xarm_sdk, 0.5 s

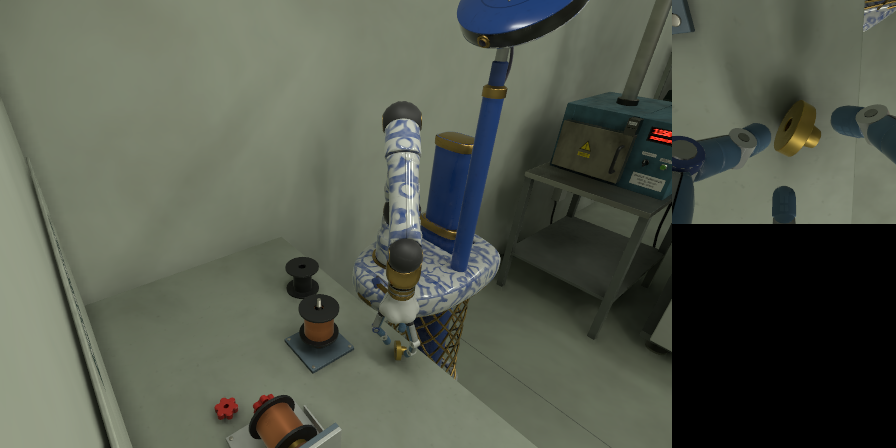R 325 261 65, -3 -2 -100, -81 58 2, 54, tips 0 -19 146, 37 21 147, -38 22 147. Base. Camera 888 740 796, -53 -69 -49, -80 61 2
arm.set_servo_cartesian([324.7, 261.2, 65.1, 179.1, -2.0, -125.6])
arm.set_gripper_position(325)
arm.move_thumb(0.0, -18.7, 146.4)
arm.move_index(37.4, 21.5, 146.6)
arm.move_middle(-37.7, 21.9, 146.7)
base.move(0.0, 0.0, 0.0)

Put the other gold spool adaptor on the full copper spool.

arm.set_servo_cartesian([329.7, 257.1, 61.5, 161.4, -0.6, -124.9])
arm.set_gripper_position(327)
arm.move_index(36.9, 22.2, 146.3)
arm.move_middle(-37.9, 22.1, 146.7)
